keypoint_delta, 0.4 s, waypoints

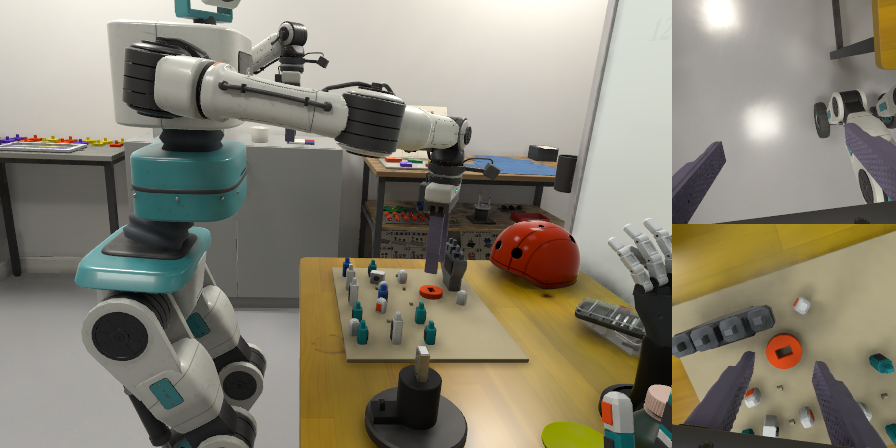R 218 349 912, -1 100 0, -38 0 -93, 62. L -119 157 1349, 0 100 0, 5 0 -100, 128. Base. Camera 432, 1 29 96, 100 -5 0

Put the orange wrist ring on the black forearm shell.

R499558499502500501501500501 L500500500 B500500500
